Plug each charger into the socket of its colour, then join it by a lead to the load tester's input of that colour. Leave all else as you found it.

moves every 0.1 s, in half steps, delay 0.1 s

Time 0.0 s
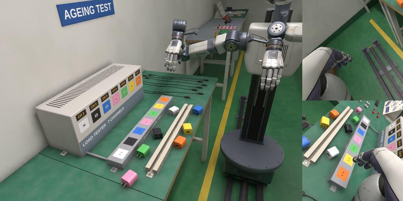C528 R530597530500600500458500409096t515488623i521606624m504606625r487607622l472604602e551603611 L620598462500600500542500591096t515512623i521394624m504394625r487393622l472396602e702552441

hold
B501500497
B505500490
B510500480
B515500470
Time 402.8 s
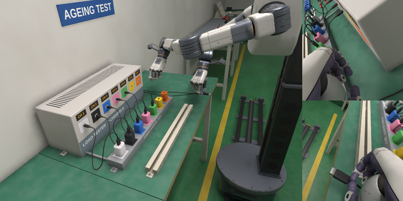C528 R565634507510599492437500423000t517538606i519551608m507545563r490543555l478542551e599585609 L498623539489599505549500587010t518471607i517435608m506456574r490460566l479461559e542559483

R551478448500518500500t503522485i505480483 L506574512
R536486464500512500500t503523484i505479482 L502552504
R518494484t503519488i504482486m500500499l501500500
Rt502515491i503486489r500501499l500500499
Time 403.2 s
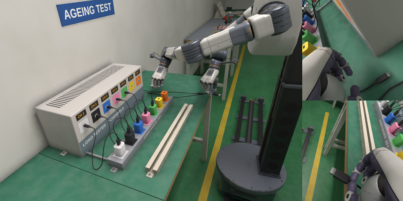C528 R575630497509599491428500431000t517538606i519551608m507545563r490543555l478542551e601592601 L499637543490599505549500587010t518471607i517435608m506456574r490460566l479461559e546567489

R500500500t501511494i502489493
L500500500
Ri502489492l501500500
hold
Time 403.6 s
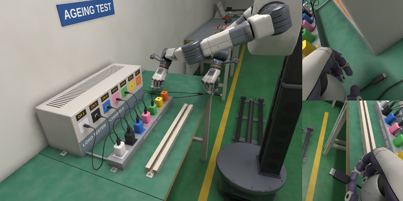C528 R575629497508599491427500431000t517537607i520551609m507545562r490544555l477542550e601592600 L499638543489599505549500587010t518471607i517435608m506456574r490460566l479461559e546567489

Rm500500501r500500501l501500501 L497504500
L488520509502498501500
L480540515502496501500
L481552518
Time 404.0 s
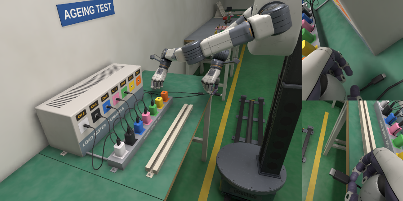C528 R575629497508599491427500431000t517537607i519551609m507545562r490544555l478542551e601592600 L498639544489599506549500587010t518471607i517435608m506456574r490460566l479461559e547568490

L483552515500496500500
L491542508
L496530502
L500516500
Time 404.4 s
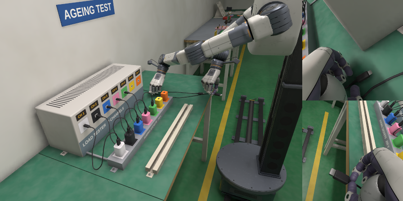C528 R575629497508599491427500431000t517537607i519551609m507545563r490544556l478542551e601592600 L495649547489599506547500588010t518471607i517435608m506456574r490460566l479461559e552572500

hold
Lt500499499i500502499
Lt500496498i501505498m500500497r500500498l500499498
Lt500492497i501508497r500500497l501500497
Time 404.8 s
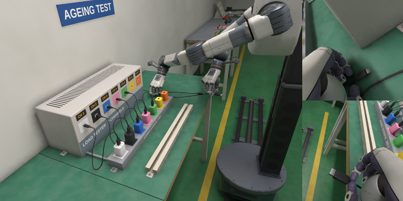C528 R575629497508599491427500431000t517537607i519551609m507545563r490544556l478542551e601592600 L495650547489599506547500588010t518471606i518435607m506456574r490460566l479461559e553572501

L500504497m500500497l501499497
Lt500495500i500503500m500500497r500500497l501499498
R500500500500502500500 Lt500506503i499494503m500500502r500500502l500500502
Lt500508503m500500502r500500502l500501503
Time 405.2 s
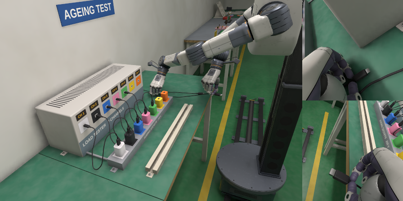C528 R575629497508599491427500431000t517537607i519551609m507545563r490544556l478542551e601592600 L495651547489599506547500588000t518465604i519442605m506456570r490460563l479460556e553573501

Lt500509503i499494502
Lt499507503i499496502m500500502r500500502l500500502
Lt499506502i499496501
Lt499505502
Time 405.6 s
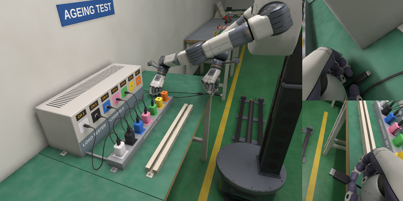C528 R575629497508599491427500432000t517537607i519551609m507545563r490544556l478542551e601592600 L495650546489599506547500588009t518470606i518437607m506456572r490460565l479461559e553572500

Lm500500501
hold
Li500499501
Lt500503501
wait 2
Lt500502501
hold
Lt500501501
Li500500502
hold
Li499501501
Lt499500500
hold
Lt500499499
hold
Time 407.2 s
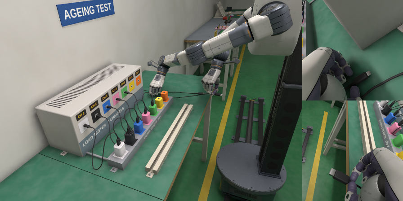C528 R575629497508599491427500432000t517537607i519551609m507545563r490544556l478542551e601592600 L495650546489599506547500588011t517472606i517435608m507456574r490460566l479461560e553572501

hold
Lt500499500
Lt500499501
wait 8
Lt501500500
hold
Li500501500
hold
hold
hold
Lt500501501
hold
hold
hold
Lt499501501
hold
hold
hold
hold
hold
hold
Lt499502501
hold
Li500500501
hold
hold
hold
hold
hold
Li499500501
hold
hold
hold
hold
R496494505502498501500 L502504501i499499501
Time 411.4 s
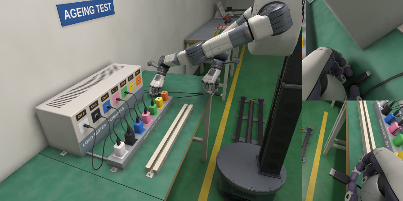C528 R575629497508599491427500432000t517537607i519551609m507545563r490544556l478542551e601592600 L495650546489599506547500589010t517471606i518436608m507456574r490460566l479461560e553572501

R492480514503494505500 L502496501
R489462524507492511500 L502482501
R486444535512488514500 L500462503e482478484
R484434540515486517500 L499440502t500499500i500500499e474466477
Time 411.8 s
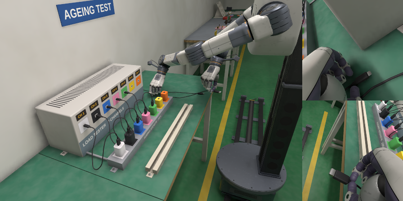C528 R574625500504600494430499429000t517537607i519551609m507545563r490544556l478542551e599590602 L495648546489599506547500588011t517472607i517435609m507456574r490460566l479461560e552572500

R480428545515484520500 L500418500
R481426546515484520500e470434535 L499402494
R480426548515482520500 L499388489500504500500
R481426546515482520500 L496384479500508500500
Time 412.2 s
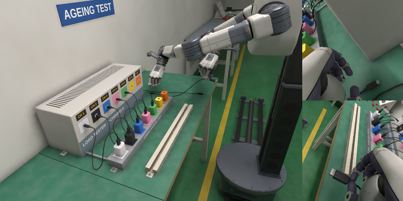C528 R569610509491599504438498422000t517537607i519551609m507545563r490544556l478542551e593579607 L495632546489599506547500588010t517471607i517435608m507456574r490460566l479461560e547565494

R481428546517484521500 L496382469498512499500
R480428545517484521500 L494382462498514499500e472438435
R481434544515484517500 L494386462498514499500e477434439
R484440540513486515500 L493394464500512500500
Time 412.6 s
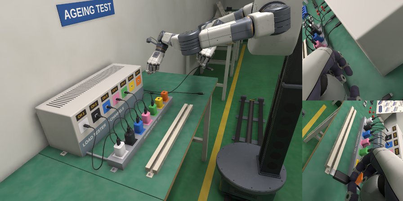C528 R565596518476596513447498415000t517537607i519551609m507545563r490544556l478542551e590566614 L494609540489599507554500584010t517471607i517435608m507456574r490460566l479461560e541554482

R488452531510490513500 L495414471500510500500
R491466521508494509500 L496438479e493456474
L499468489498504499500
R498496503502498501500
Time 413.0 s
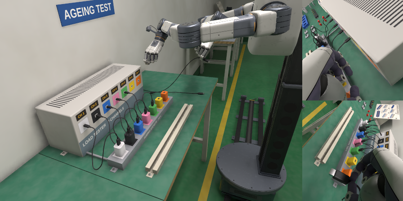C528 R563587524468593517453500412000t517537607i519551609m507545563r490544556l478542551e589557619 L493593535489599507559500581010t517471607i517435608m507456574r490460566l479461560e538544473

hold
hold
R500500500
hold
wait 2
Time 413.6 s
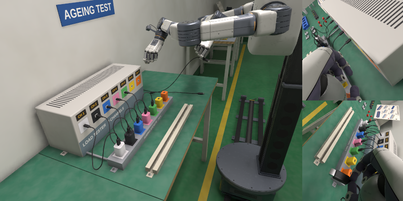C528 R562587524467593517454500411000t517537607i519551609m507545563r490544556l478542551e589557619 L493593535490599507559501580010t517471607i517435608m507456574r490460566l479461560e538542473

hold
hold
hold
hold
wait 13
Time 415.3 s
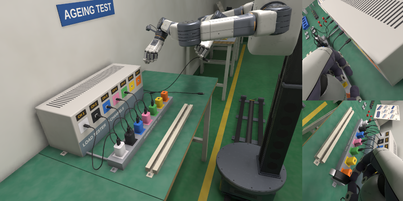C528 R562587524467593517454500411000t517537607i519551609m507545563r490544556l478542551e589557619 L493593535490599507559501580010t517471607i517435608m507456574r490460566l479461560e538542473

hold
hold
hold
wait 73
L509528512500492500500
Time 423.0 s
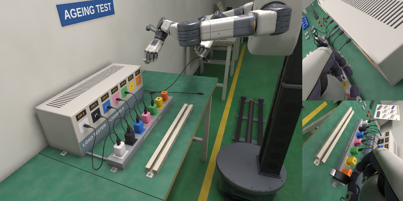C528 R562587524467593517454500411000t517537607i519551609m507545563r490544556l478542551e589557619 L493593535490599507559501580010t517471607i517435608m507456574r490460566l479461560e538542473

L517558524500484500500
L524588537500476500500
L526602541500472500500
L526610538500474500500e523560564
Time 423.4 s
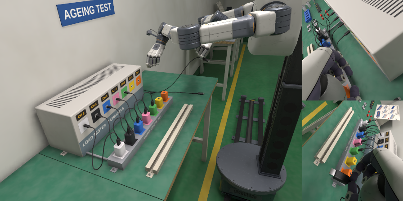C528 R562587524467593517454500411000t517537607i519551609m507545563r490544556l478542551e589557619 L496602538489599506552500586010t517471607i517435608m507456574r490460566l479461560e539548479

L524610531500478500500e527556557
L516606522502484501500e526552551
L513604515500488500500e530552543
L507588508e525544533
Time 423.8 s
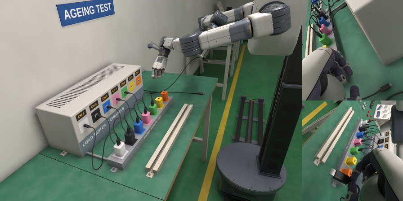C528 R562587524467593517454500411000t517537607i519551609m507545563r490544556l478542551e589557619 L500624545489599504538500593010t517471607i517435608m507456574r490460566l479461560e544559491

L503572502500498500500e520534523
L500542500
hold
hold
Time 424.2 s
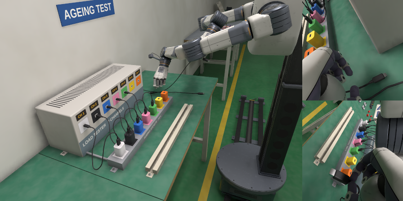C528 R562587524467593517454500411000t517537607i519551609m507545563r490544556l478542551e589557619 L501638546489599504535500594010t517471607i517435608m507456574r490460566l479461560e548566496

hold
hold
R505522487495506493500
R511546470490512487500
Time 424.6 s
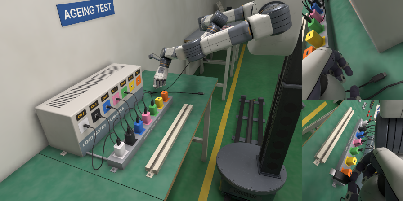C528 R562587524467593517454500411000t517537607i519551609m507545563r490544556l478542551e589557619 L501638546489599504535500594010t517471607i517435608m507456574r490460566l479461560e548566496

R516568457486516482500
R517574452485516480500
R517578452483516479500
R518580451483518479500e516564467
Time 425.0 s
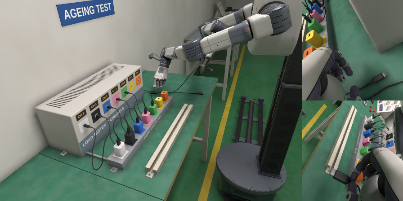C528 R566601516481598511444499417000t517537607i519551609m507545563r490544556l478542551e590567614 L501638546489599504535500594010t517471607i517435608m507456574r490460566l479461560e548566496

R518580451483518479500
R518578451483518479500
R517578452482518478500
R517578452483516479500
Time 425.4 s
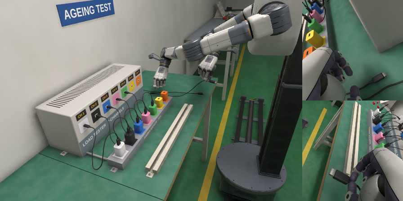C528 R570616506496600501434499425000t517537607i519551609m507545563r490544556l478542551e594579607 L501638546489599504535500594010t517471607i517435608m507456574r490460566l479461560e548566496

R515568458485514483500
R513554467488512486500t502514492i503487490
R508532481492508491500i503487491
Rt502512493i503489492
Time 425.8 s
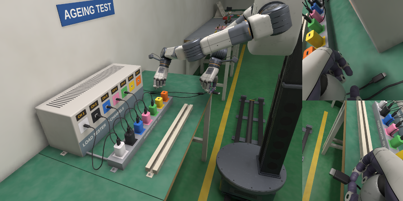C528 R573629498508599492428500431000t517537607i519551609m507545563r490544556l478542551e600590601 L501638546489599504535500594010t517471607i517435608m507456574r490460566l479461560e548566496

Ri503489492
hold
hold
R500500500 L488522506
L476542511
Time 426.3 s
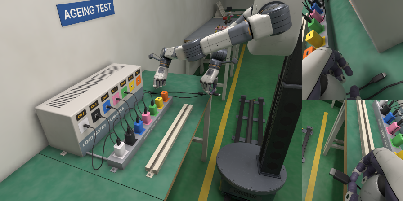C528 R573629497509599491427500432000t517537607i519551609m507545563r490544556l478542551e601592601 L501638546489599504535500594010t517471607i517435608m507456574r490460566l479461560e548566496

L475556513
L480552510
L489542504
L494528501502500501500
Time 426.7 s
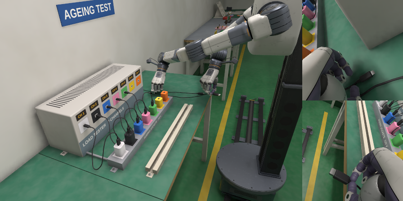C528 R573630498508599491427500432000t517537607i519551609m507545563r490544556l478542551e601592601 L497647548489599504535500594010t517471607i517435608m507456574r490460566l479461560e554570505

L500516500
Lt501500500
hold
hold
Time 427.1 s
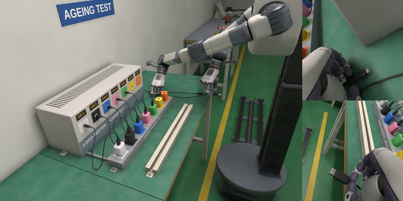C528 R574629497508599491427500432000t517537607i519551609m507545563r490544556l478542551e601591601 L496650548488599505535500594010t517471606i518435608m507456574r490460566l479461560e556571508

Lt501495500i501505500
hold
hold
Li500504500
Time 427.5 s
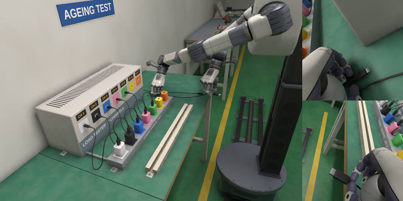C528 R574629497508599491427500432000t517537607i519551609m507545563r490544556l478542551e601592601 L496650548488599505536500593007t517469606i518438607m507456574r490460566l479461560e556571508

Li500504500
Lt500501500i500504500
Lt500502500i500504500
Li500504501
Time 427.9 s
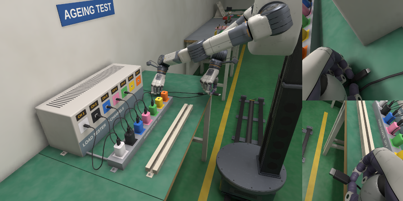C528 R574629497508599491427500432000t517537607i519551609m507545563r490544556l478542551e601592601 L496650549488599505535500593003t517468606i518443607m507456574r490460566l479461560e556571508

Li500504501
Li500504501
Li500504500
Li500504499
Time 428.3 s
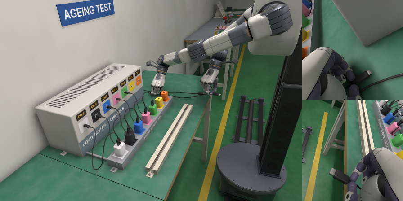C528 R574629497508599491427500432000t517537607i519551609m507545563r490544556l478542551e601592601 L496650548488599505535500594003t517470606i519447608m507456574r490460566l479461560e556571508

Li501504499
Lt501496499i501503498
Lt501487495i502510493m500500497r500500497l500500498
Lt503479490i504516487
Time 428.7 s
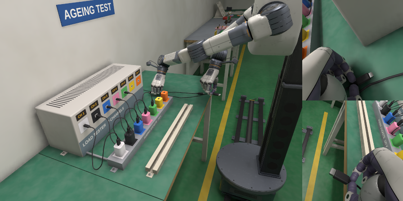C528 R573629497508599491427500432000t517537607i519551609m507545563r490544556l478542551e601592601 L496651548488599505535500594000t517469605i520451607m507456574r490460566l479461560e556571508

Lt503479489i504517486m500500497r500500497l501500497
Lt503479488i504519485m500500497r500500497l501499497
Lt503478487i505520484m500500497r500500497
Lm500500497r500500497l500500498
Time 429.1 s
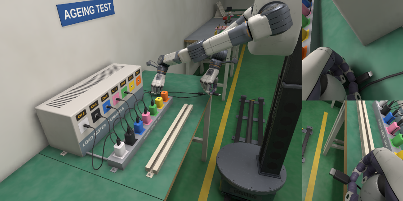C528 R573629498508599491427500432000t517537607i519551609m507545563r490544556l478542551e601592601 L496650549488599505536500593000t518465606i520451607m507456571r490460563l479461557e556571508

Lt503478486i505520483m500500497r500500497l500500498
hold
R496492505503498502500 L499502494t503477485m500500497r500499497l500499498
R493476515505494507500 L499494494
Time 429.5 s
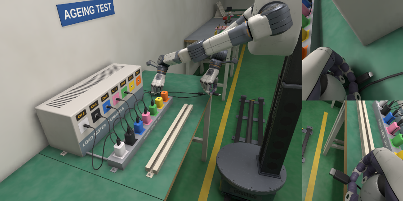C528 R574629498508599491427500432000t517537607i519551609m507545563r490544556l478542551e601592601 L496650549488599505535500594000t517465606i520451607m507456567r490460559l479460554e556571508

R487458526509490512500 L498478496m500500497l500499498
R487444536512488514500e472454526 L498458499t503478486i505519483r500499498l500499498
R486432540515486517500e468444528 L500434503t503482489i504516487m500499497
R485428545515484520500e470440532 L500414500t502487493i503513491l500499498
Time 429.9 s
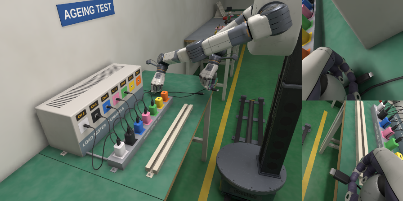C528 R571622502502600496431499427000t517537607i519551609m507545563r490544556l478542551e597586604 L496646548488599505535500594000t517465606i519451608m507456564r490459557l478459552e553570505

R483426545515484520500t502514492i503487490e473438532 L498396493500502500500t502488494i503511492r499499499e459448455
R483426545515484520500t502512493i503489492 L496388482500508500500t502486492i503513490e456442440
R484426543515484520500 L494384472498516499500t502484490i503515488r499499500e459442430
R485428545515484520500 L493384464498522499500t503481489i504517486l500500501e462440425
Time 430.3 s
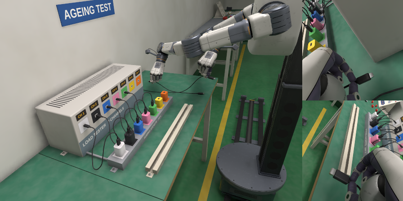C528 R568608511488599506440498420000t517537607i519551609m507545563r490544556l478542551e592574610 L496628547488599505537500593000t517465607i519451608m507455562r490458555l478458550e546561496

R485430545516484518500 L491384460500524500500t503479487i505518484m500500501e468436421
R485432542516484518500 L490384457500526500500t503477485i505520482
R487444536513486515500 L491398463498524499500t503477484i505521481
R489454530510490513500 L492416468498520499500
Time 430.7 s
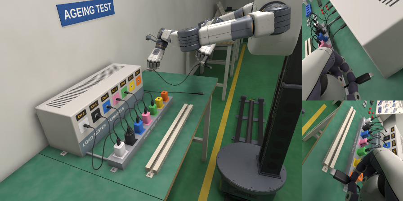C528 R564594520475596514449499414000t517537607i519551609m507545563r490544556l478542551e589562616 L494605539489599506551500586000t517465607i519451608m507455562r489457556l478458551e539549480

R492470519507494508500 L496446479498512499500t503478486i505519483
L497474490t503482490i504516487m500499499r500499499l501500499
Lt502487493i503513491m500499498l500500499
Lt502488494i503511492m500500499
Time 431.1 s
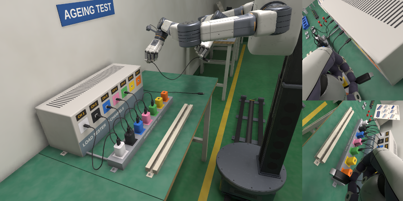C528 R563587524468593517453500412000t517537607i519551609m507545563r490544556l478542551e589556619 L493593535490599507559501580000t517465607i519451608m507455563r489457556l478458551e538543473

hold
R500500500 Lm500500501l501500501
hold
hold
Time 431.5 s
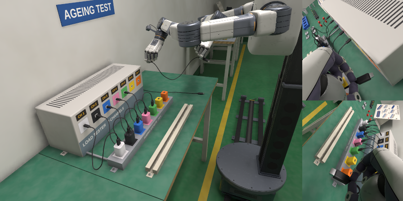C528 R562587524468593517453500412000t517537607i519551609m507545563r490544556l478542551e589556619 L493593535490599506559501581000t517465607i519451608m507455562r490456555l478458550e538543473

hold
hold
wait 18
B500501505
B500504519
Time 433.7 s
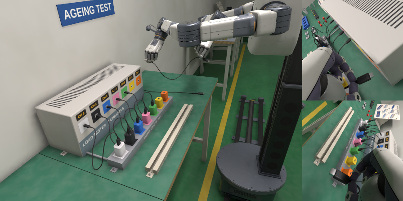C528 R562587524468593517453500412000t517537607i519551609m507545563r490544556l478542551e589556619 L493593535490599506559501581000t517465607i519451608m507454562r490456555l478458551e538543473

B501507537
L498500493503500500500 B502510550
B502511553
B501510547
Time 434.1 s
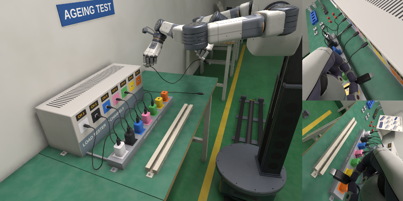C528 R561587511466593513464500407000t517537607i519551609m507545563r490544556l478542551e578556610 L491593513489599506549500587000t517465607i519451608m507454562r490456555l478458551e541543459

B501506532
R503498505499500502500 B501502513
hold
R499500507
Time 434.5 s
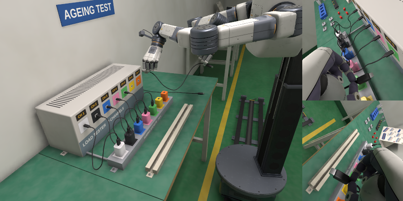C528 R560587500465593511471500404000t517537607i519551609m507545563r490544556l478542551e568556599 L491593497489599506542500591000t517465607i519451608m507454562r490456555l478458551e547543445

hold
hold
L500500497
hold
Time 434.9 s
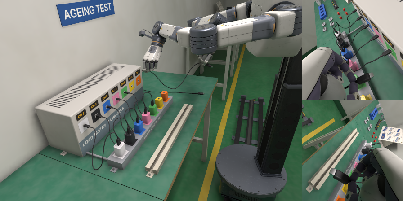C528 R560587501465593511471500404000t517537607i519551609m507545563r490544556l478542551e568556599 L491593498489599505543500590000t517465607i519451608m507454562r490456555l478458551e546543446

hold
hold
hold
hold
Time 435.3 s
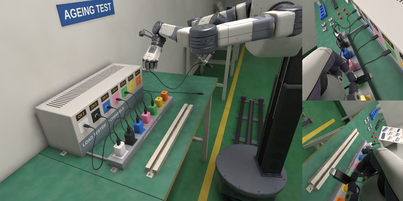C528 R560587501465593511471500404000t517537607i519551609m507545563r490544556l478542551e568556599 L491593498489599505543500590000t517465607i519451608m507454562r490456555l478458551e546543446

hold
R490506497503500510500 L499508502
R478512496507500521500 L495516503
R466518491509500530500 L493522505500500503500
